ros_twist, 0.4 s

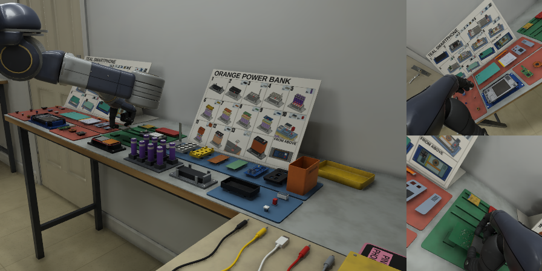R 471 -55 42, 0 8 -100, 100 -1 0, 14, tips 17 26 107, 17 66 108, 6 44 63, -10 41 57, -22 41 51. L 267 393 236, 0 0 -100, -100 0 0, 96, tips 15 12 123, 21 -106 124, 4 -106 125, -13 -107 122, -28 -104 102. Base. Camera -256 -1059 385, 74 61 -29, 64 -76 3

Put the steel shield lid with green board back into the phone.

right_twist: {linear: {x: -0.181, y: -0.068, z: -0.001}, angular: {x: 0.01, y: -0.01, z: 0.02}}
right_gripper: {position: 0.000}
right_thumb: {thumb_x: 0.000, thumb_y: 0.000, thumb_z: 0.000}
right_index: {index_x: 0.000, index_y: 0.000, index_z: 0.000}
right_middle: {middle_x: 0.000, middle_y: 0.000, middle_z: 0.000}
right_ring: {ring_x: -0.002, ring_y: 0.006, ring_z: -0.004}
right_little: {little_x: -0.001, little_y: 0.002, little_z: -0.002}
left_twist: {linear: {x: 0.000, y: 0.000, z: 0.000}, angular: {x: 0.00, y: 0.00, z: 0.00}}
left_gripper: {position: 0.096}
left_thumb: {thumb_x: 0.000, thumb_y: 0.000, thumb_z: 0.000}
left_index: {index_x: 0.000, index_y: 0.000, index_z: 0.000}
left_middle: {middle_x: 0.000, middle_y: 0.000, middle_z: 0.000}
left_ring: {ring_x: 0.000, ring_y: 0.000, ring_z: 0.000}
left_little: {little_x: 0.000, little_y: 0.000, little_z: 0.000}
cmd_vel: {linear: {x: 0.000, y: 0.000}, angular: {z: 0.000}}
